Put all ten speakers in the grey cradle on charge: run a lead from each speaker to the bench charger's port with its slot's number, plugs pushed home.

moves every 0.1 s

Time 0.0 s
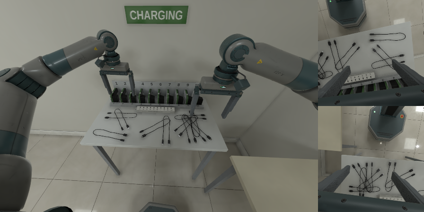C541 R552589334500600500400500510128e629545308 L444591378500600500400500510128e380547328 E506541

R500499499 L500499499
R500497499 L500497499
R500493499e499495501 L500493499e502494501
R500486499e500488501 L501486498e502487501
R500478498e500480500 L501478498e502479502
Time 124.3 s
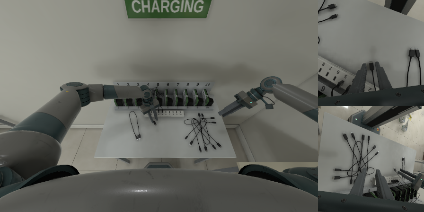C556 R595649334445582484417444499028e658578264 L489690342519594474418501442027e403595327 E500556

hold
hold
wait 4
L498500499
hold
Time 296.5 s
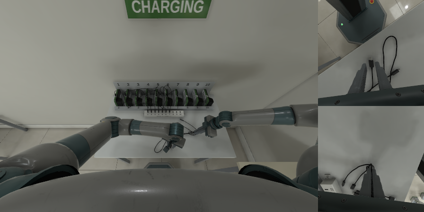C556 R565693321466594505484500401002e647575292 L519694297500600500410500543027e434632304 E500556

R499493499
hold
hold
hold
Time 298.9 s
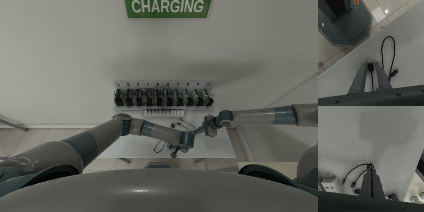C556 R564691321466594505484500401002e647574292 L517699297478597511413476544026e449629307 E500556

L499499499500500500497
hold
L499499499500500500497
hold
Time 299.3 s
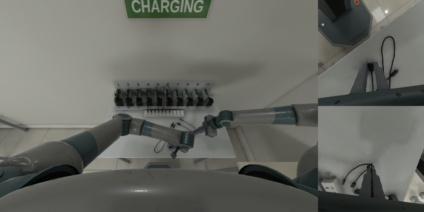C556 R564691321466594505484500401002e647574292 L517699297478597511414476544021e449629307 E500556

L499499500500500500497
hold
L499499500500500500497
hold
L499500499500500499500
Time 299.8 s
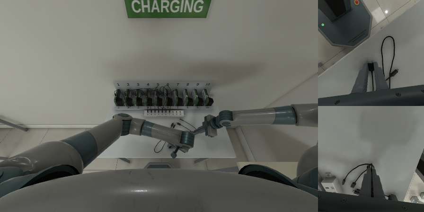C556 R564691321466594505484500401002e647574292 L517699297478597511414475544018e449629307 E500556

L499501499498500495500
L500503498495500490500
L500504498493500487500
L500505498493500487500
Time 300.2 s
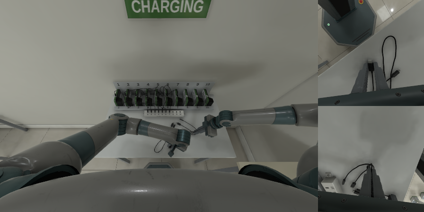C556 R564691321466594505484500401002e647574292 L517700298487599507412485545018e443630307 E500556

L500505498494500488500
L500505498495500490500
L500503498497500493500
hold
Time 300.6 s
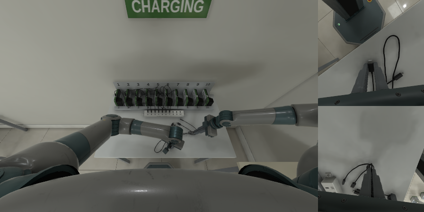C556 R564691321466594505484499401002e647574292 L518701297499600501411499545017e434631306 E500556

hold
hold
hold
hold
L499500499500500500492
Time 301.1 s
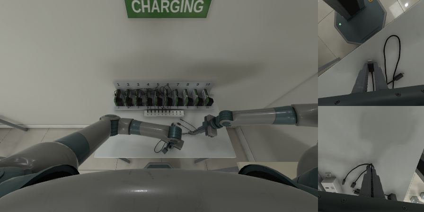C556 R564691321466594505484500401002e647574292 L518701297500600500411500545017e433631306 E500556

L499500499500500500492
L499500499500500500493
L499501499500500500493
L499501499500500500493
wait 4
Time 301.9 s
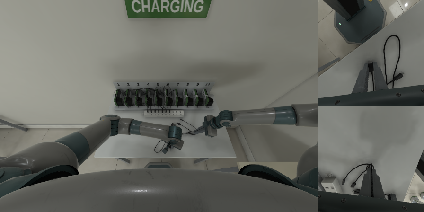C556 R564691321466594505484500401002e647574292 L518701297500600501411500545015e433631306 E500556

L495496499500505500500
L490491500500510500500
L482484502500518500500
R499499499 L475480503500524500500
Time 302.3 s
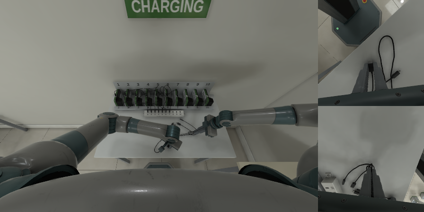C556 R564691321466594505484499401002e647574292 L514698298500600501418500557015e431629308 E500556

L467481505499526500500e472473522
L462486506499525500500e467473520
L458492506499522500500e462475515
L456496506500520500500
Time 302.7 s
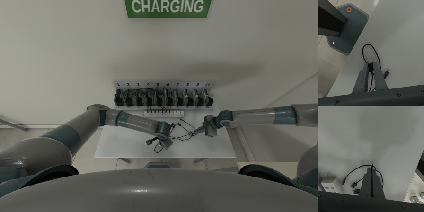C556 R564692321466594505484499401002e647574292 L501694300501600500438500579015e420620315 E500556

L455497506500519500500
L455497507500519501500
L454498507500518501500
L455498507500518501500
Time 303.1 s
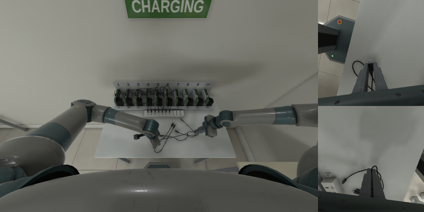C556 R564691321466594505484499401002e648574292 L486693302500600500458500591015e405613316 E500556

L456498507500517500500
L459498506500517500500e463474500
L466499505500513500500
L476499503500509500500
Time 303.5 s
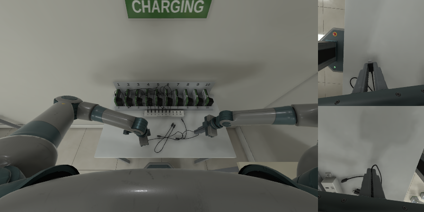C556 R565692321466594505484500401002e648574292 L473693304500600500475500597015e392605316 E500556

L487499502500505501500
L494499500
hold
L499499499500500500500
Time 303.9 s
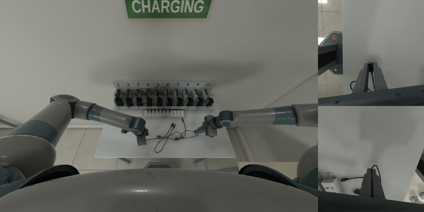C556 R564692321466594505484499401002e648574292 L471693305500600500478500598015e390603315 E500556

hold
hold
hold
hold
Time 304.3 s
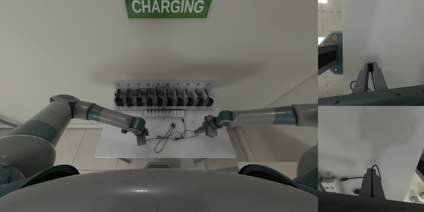C556 R564692321466594505484500401002e648574292 L471693305500600500478500598015e390603315 E500556

hold
hold
hold
hold
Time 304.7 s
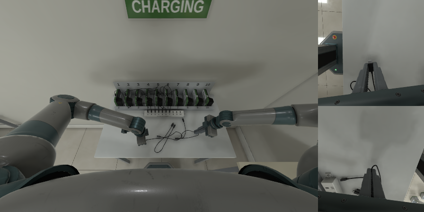C556 R564692321466594505484499401002e648574292 L471693305500600500478500598015e390603315 E500556

hold
hold
hold
hold
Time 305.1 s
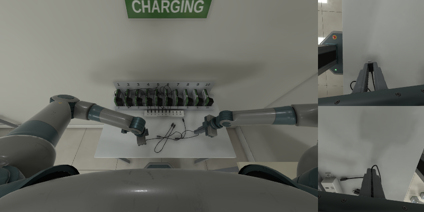C556 R564692321466594505484499401002e648574292 L471693305500600500478500598015e390603315 E500556

hold
hold
hold
hold
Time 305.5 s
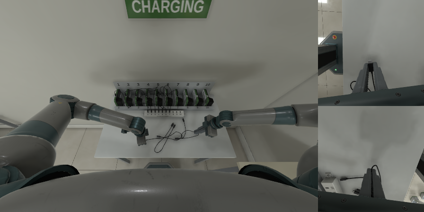C556 R564692321466594505484500401002e648574292 L471693305500600500478500598015e390603315 E500556

hold
hold
hold
hold
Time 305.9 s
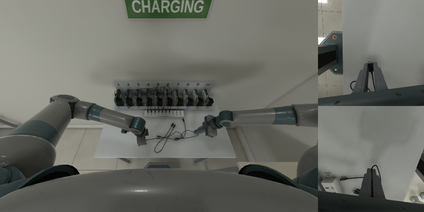C556 R564692321466594505484500401002e648574292 L471693305500600500478500598015e390603315 E500556

hold
hold
hold
hold
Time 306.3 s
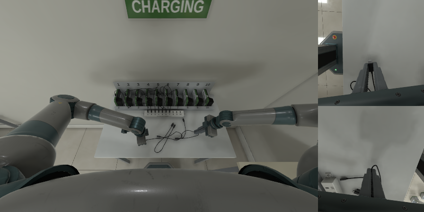C556 R564692321466594505484500401002e648574292 L471693305500600500478500598015e390603315 E500556

hold
hold
hold
hold
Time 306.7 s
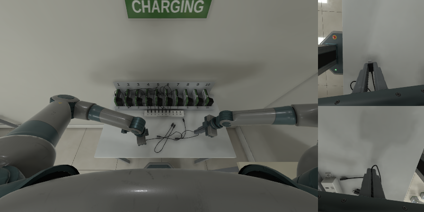C556 R564692321466594505484500401002e648574292 L471693305500600500478500598015e390603315 E500556

hold
hold
L498500499
L496500500
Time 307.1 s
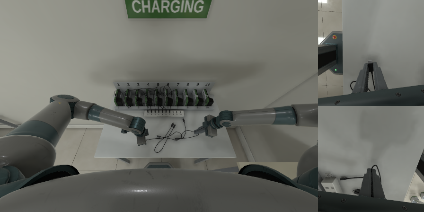C556 R564692321466594505484499401002e648574292 L471693305500600500478500598015e390603315 E500556

L494500500
L492499500500501499500
L492499499
L492499499
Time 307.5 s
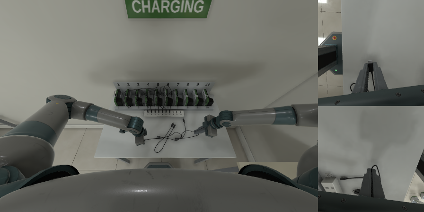C556 R564692321466594505484499401002e648574292 L468693305501600500479500598015e387602314 E500556

L492499500
L492499500
L492499500500501500500
L492500500
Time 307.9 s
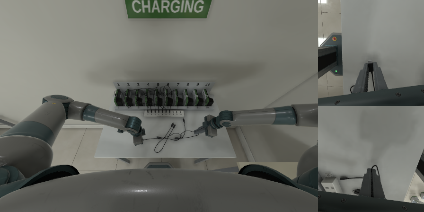C556 R564692321466594505484499401002e648574292 L466693305501600500479500598015e385601313 E500556

L492500500
L492499500
L492499499
L492499499
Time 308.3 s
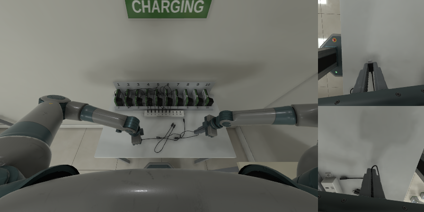C556 R564692321466594505484499401002e648574292 L464693305501600500480500598015e383600312 E500556

L492500500500501500500
L492500500
L492499500
L492499499
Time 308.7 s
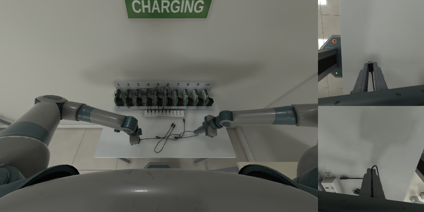C556 R564692321466594505484499401002e648574292 L461693306501600500481500598015e380599311 E500556

L493499500
L492500500
L492500500
L492500499500501500500
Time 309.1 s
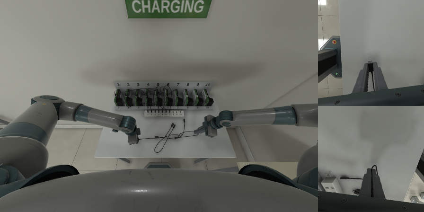C556 R564692321466594505484499401002e648574292 L458693306501600500481500598015e378598310 E500556

L492499499
L492499499
L492499500
L492500500
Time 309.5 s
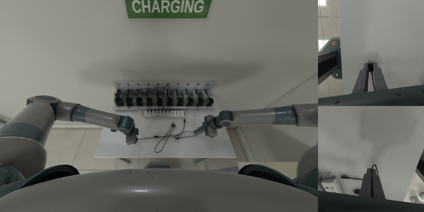C556 R564692321466594505484499401002e648574292 L456693306501600500482500598015e376597309 E500556

L492500500
L492500500500501500500
L492499500
L492499499
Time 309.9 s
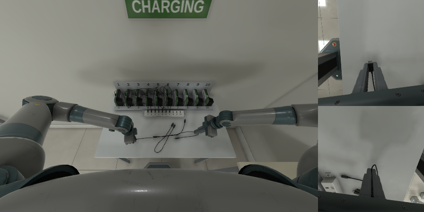C556 R564692321466594505484499401002e648574292 L453693306501600500483501598015e374596308 E500556

L492499499
L492499500
L493499500
L493499500500501500500
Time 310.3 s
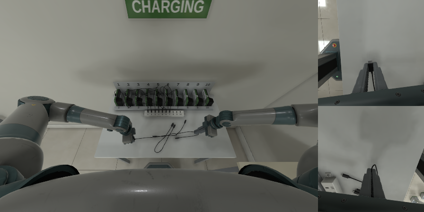C556 R564692321466594505484500401002e648574292 L451693306501600500483501598015e372595307 E500556

L493500500
L492500500
L492499500e496494500
L492499500501501500500
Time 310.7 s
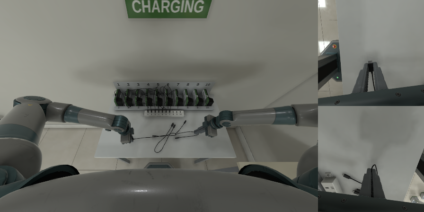C556 R564692321466594505484499401002e648574292 L448693307501600500483500599015e370593306 E500556

L492499500
L492500499
L492500499
L493499499
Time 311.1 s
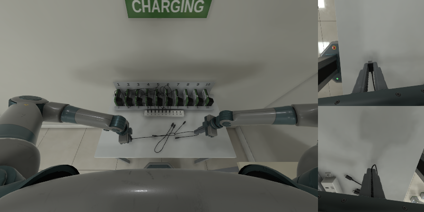C556 R564691321466594505484499401002e648574292 L446693307501600500484500599015e368592305 E500556

L493499499
L493499500500501500500
L494500500
hold
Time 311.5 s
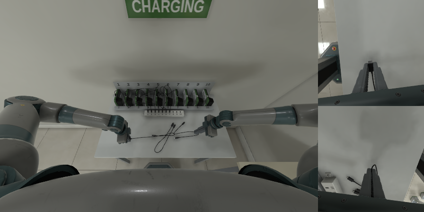C556 R565691321466594505484500401002e648574292 L444693307501600500485500599015e366591303 E500556

L498499499
hold
hold
hold
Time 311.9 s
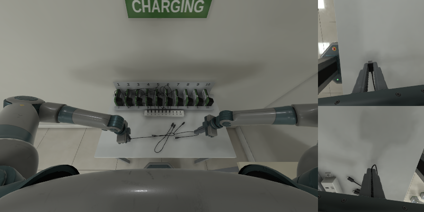C556 R565691321466594505484500401002e648574292 L444693307501600500485500599015e366590303 E500556

hold
hold
R500499499 L499500499
R502499499 L497500499
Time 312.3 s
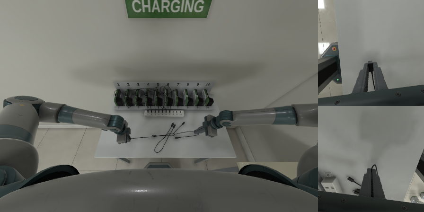C556 R565691321466594505484499401002e648574292 L444693307501600500485500599015e366590303 E500556

R504499499 L494500499
R506499499 L493499499
R506499499 L492499500
R506499499 L493499500
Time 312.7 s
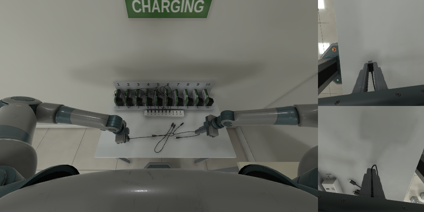C556 R567691321466594505484500401002e649573291 L441693307501600500485500599015e364590302 E500556

R506499499 L493499500
R506499499 L493499499
R506499499 L492499499
R506499500 L492500499
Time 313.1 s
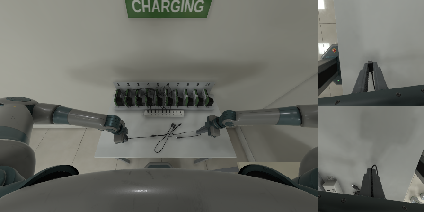C556 R568691321466594505484499401002e650572290 L439693307501600500485500599015e362589300 E500556

R506499500 L492500500
R506499500 L492500500
R506499499 L492499500
R506499499 L493499500
